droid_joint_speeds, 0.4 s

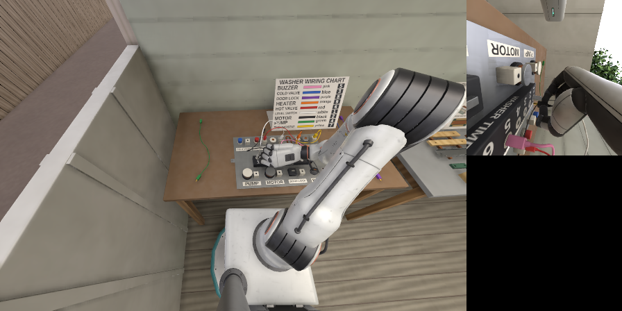R joints 37 27 129 34 93 112, 475 -5 74, 68 48 -56, -51 85 11, 1, tips 24 49 155, 26 78 158, 9 65 87, -15 62 78, -32 60 71. Torso joints 537. Base. Head 0 56. Camera 12 155 751, 55 0 -83, 0 -100 0

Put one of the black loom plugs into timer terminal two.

[0.00, 0.04, -0.04, -0.01, 0.02, 0.01, 1.00, 0.000, 0.000, 0.000, 0.000, 0.000, 0.000, 0.000, 0.000, 0.000, 0.000, 0.000, 0.000, 0.000, 0.000, 0.000, 0.000, 0.000, 0.000, 0.000, 0.00, 0.00]
